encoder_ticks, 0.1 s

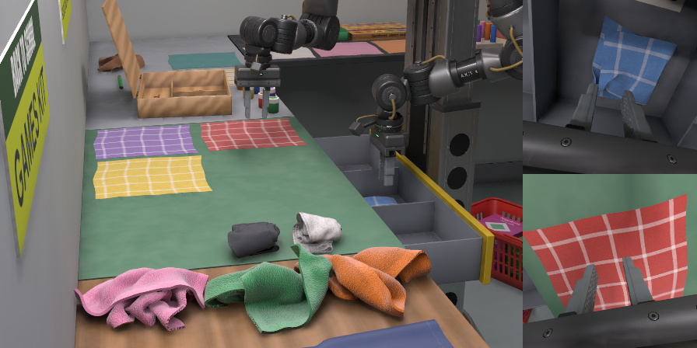R joints -2 10 -38 111 19 -102 -57, 342 -135 877, 5 -1 -100, 97 -22 5, 33. L joints -28 19 -41 109 21 -76 11, 141 177 772, 0 0 -100, -22 -98 0, 30. Torso joints 932. Base. Camera 1100 1709 1437, -36 -87 -34, -92 39 -1
2023,2158,1619,3314,2264,883,1394,33,1730,2260,1587,3291,2289,1188,2168,30,932,0,0,2048

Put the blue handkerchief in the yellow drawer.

2023,2158,1619,3315,2264,883,1394,33,1729,2260,1587,3289,2288,1191,2168,30,932,0,0,2048
